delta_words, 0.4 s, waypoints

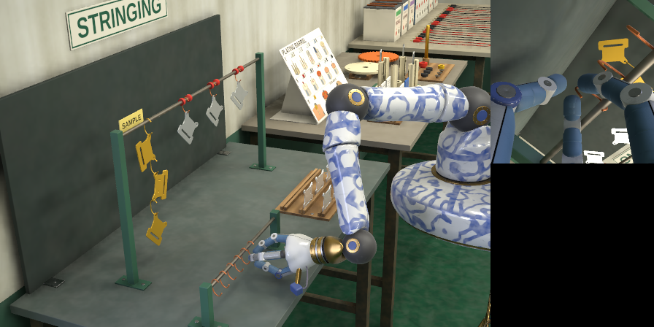R 0 804 1383, -86 31 40, -31 -95 7, 14, tips 0 -15 146, 13 7 146, -13 7 146. Base. Camera 855, -1 38 92, 100 4 0

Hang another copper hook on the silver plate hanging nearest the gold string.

R left 3 tipaway 0 close 5t500503501i497498501m503499501 B500500500
